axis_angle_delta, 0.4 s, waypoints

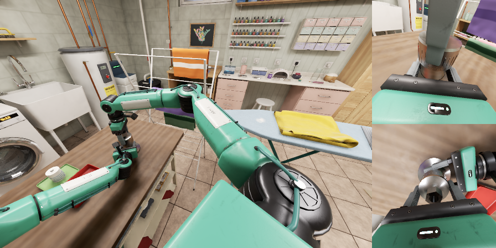R 728 -190 103, 0 -1 -100, -79 61 0, 73. L 733 -193 44, 87 -44 -21, -45 -89 -1, 61. Base. Camera 119 -64 573, 57 -58 -58, -71 -71 0

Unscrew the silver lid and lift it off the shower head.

right position: 0.0 -0.1 0.1; rotation: 0.02 0.01 1.00 52.5; gripper: 6.0
left position: 0.0 0.0 0.0; rotation: -0.91 -0.17 -0.38 0.3; gripper: 4.8
base: 0.0 0.0 0.0
